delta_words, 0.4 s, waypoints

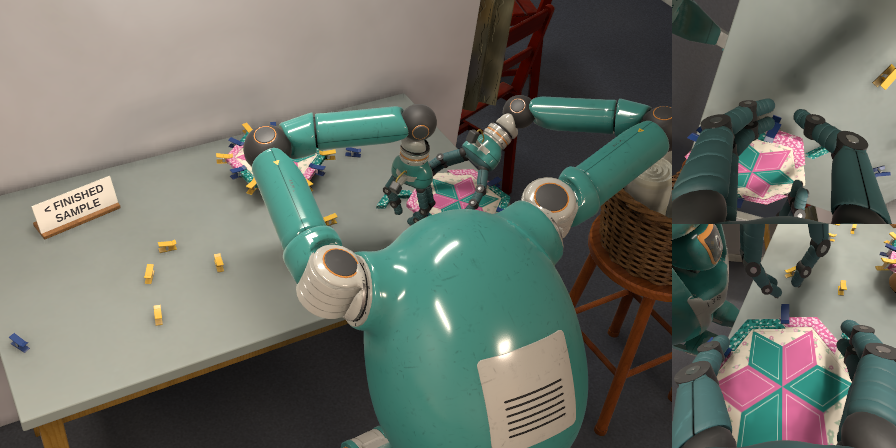R 303 1273 1534, -65 58 -49, -62 -3 78, 123, tips 0 -71 145, 12 70 147, -12 69 147. L 213 1282 1470, 0 100 0, -82 0 57, 20, tips 0 19 145, 12 -18 146, -12 -18 147. Base. Camera 2182, 3 67 74, 100 -5 0

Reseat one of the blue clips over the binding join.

R left 6 near 4 tipaway 1 cw 3 tipleft 1t500500500i500500500m500500500 L left 4 up 1 near 1 cw 31 open 1t500500500i500500500m500500500 B500500500
